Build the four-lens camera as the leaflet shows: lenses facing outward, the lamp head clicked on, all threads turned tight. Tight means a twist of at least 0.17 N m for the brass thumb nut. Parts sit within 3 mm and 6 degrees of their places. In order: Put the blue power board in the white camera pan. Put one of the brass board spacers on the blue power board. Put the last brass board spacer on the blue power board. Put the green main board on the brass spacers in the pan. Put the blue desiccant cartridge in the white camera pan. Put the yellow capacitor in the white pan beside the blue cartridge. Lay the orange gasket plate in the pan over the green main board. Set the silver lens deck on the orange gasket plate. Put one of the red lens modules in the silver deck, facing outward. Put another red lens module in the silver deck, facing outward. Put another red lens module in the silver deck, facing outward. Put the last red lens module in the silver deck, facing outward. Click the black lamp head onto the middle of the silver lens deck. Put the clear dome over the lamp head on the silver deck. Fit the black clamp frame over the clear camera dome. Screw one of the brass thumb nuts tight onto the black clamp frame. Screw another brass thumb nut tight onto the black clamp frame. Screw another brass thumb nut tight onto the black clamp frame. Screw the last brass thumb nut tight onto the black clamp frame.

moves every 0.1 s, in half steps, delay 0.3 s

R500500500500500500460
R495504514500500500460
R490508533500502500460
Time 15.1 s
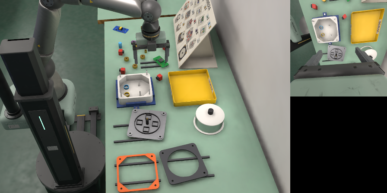C548 R501724500500600500600500509110e413660520

R484512555500504500468
R479516571500506500500
R473520583500508500500
R472522592500508500500
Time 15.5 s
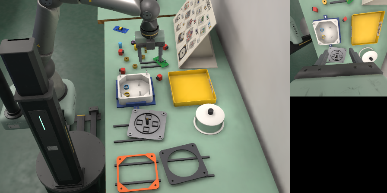C548 R500725505500600500600500507053e412659521

R470524596500510500500
R469524599501510502500
R471524597501512502500
R471524597500512500500
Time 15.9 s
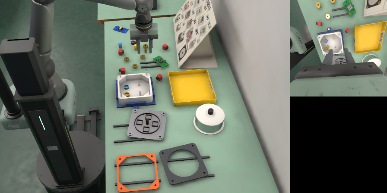C548 R494730524500600500600500502038e405657524

R469524599500512500500
R469522599500512500500
R471524597500514500500
R470524596501514502500
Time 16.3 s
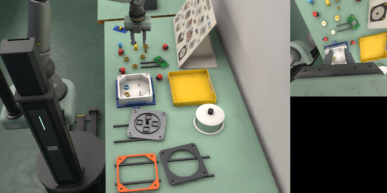C548 R487735545500600500600500493038e401656527

R471524597501514502500
R471524597500514500500
R471522597500514500500
R471524597501512502500
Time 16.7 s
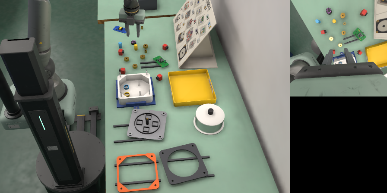C548 R479741569499600500598501481038e401657533

R471524597503512500500
R470524596502514499500
R469522599500514500500
R469524599500512500500e524518542
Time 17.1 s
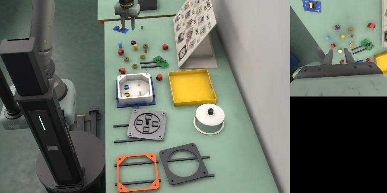C548 R473746588499600500596501472038e403658538

R471526597500510500500
R471528595501510502500
R470534593501510502500
R474540585502508499500
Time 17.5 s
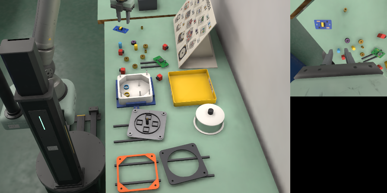C548 R466751610499600500593500463038e407661547

R479548568502506499500
R486554548500506500500
R492548526
R497538510
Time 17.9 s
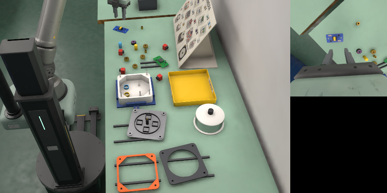C548 R459759629499600500590501457038e411667559

R498524501
R500510500
R500502500
hold
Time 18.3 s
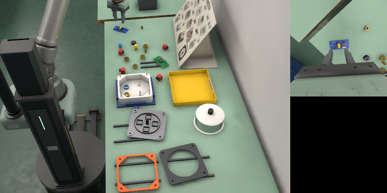C548 R458769634499600500589501454038e413672566

hold
R502516499
R503534500502500499500
R503542500500498497500
R502540499
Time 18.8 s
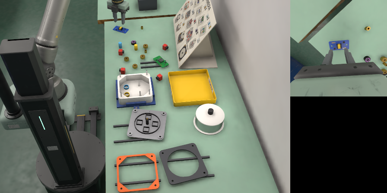C548 R458770634499600500589501455038e413672567

R500534500
R501524502
hold
R500502500
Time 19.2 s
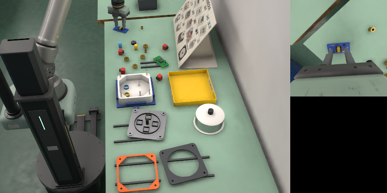C548 R459779634500600500590500455038e415675570

R500500500500500500462
R500500500
hold
hold
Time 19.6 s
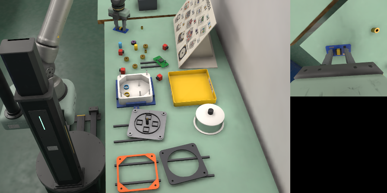C548 R459781634500600500589500455038e415675570

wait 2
R500478497
R501454492500504500500
R507444470500508500500
R512446446500510500500
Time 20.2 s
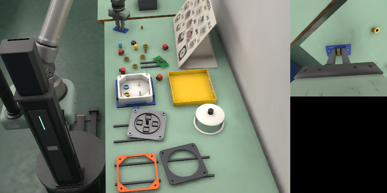C548 R459781634500600500589500455019e415675570

R518454421500514500500
R522464406500518500500
R522474400500522500500
R521480399498524501500
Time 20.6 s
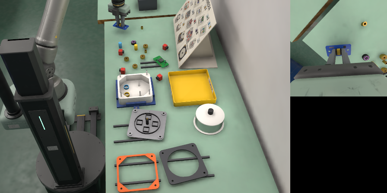C548 R460770628500600500587500451019e412670563

R523484398498524501500
R524486396500524500500
R523486398500526500500
R523484398498528501500
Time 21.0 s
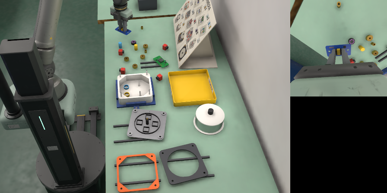C548 R465764607500600500578500438019e408663551

R523484398498528501500
R522484396500528500500
R520484397500528500500
R523484398498526501500
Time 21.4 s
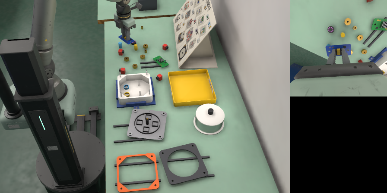C548 R470760584500600501564500423019e404658540

R524486399498526501500
R523486398500526500500
R523486398499526498500
R523490398497526500500
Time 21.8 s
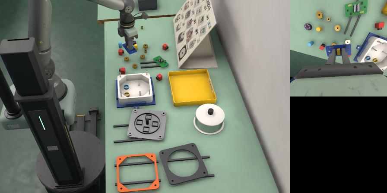C548 R476757561500600501547501412019e401656533

R523496398498522501500
R523502398500520500500
R522516403500520500500
R521530412500518500500
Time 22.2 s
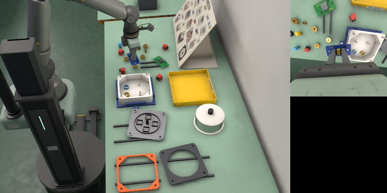C548 R481754538500600500528500404019e400656528

R516546438499512498500e538512491
R508554464499508498500
R502548486
R500536497
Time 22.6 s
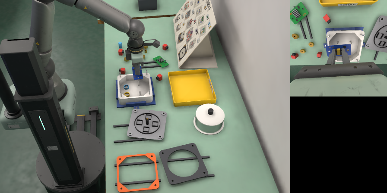C548 R486758517499600501513501401019e407657527

R500518500
hold
R498500501
R498500501
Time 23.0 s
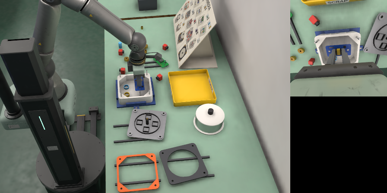C548 R487768512500600500510500400019e413660526

hold
hold
R498504501
R500508503
R500510503
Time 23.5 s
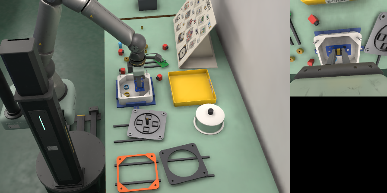C548 R487769512500600500510500401019e413660527

R500510500
R500510500500502500500
R500510500
R500506500
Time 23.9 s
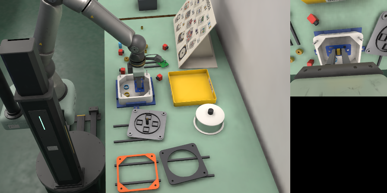C548 R487770513500600500510500401019e414660527

hold
hold
R500510500
R500518500
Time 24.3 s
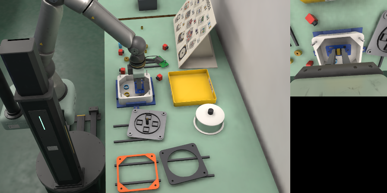C548 R487772512500600500509500400019e415660527

R500520500
R500516500
R500512500
R500510500
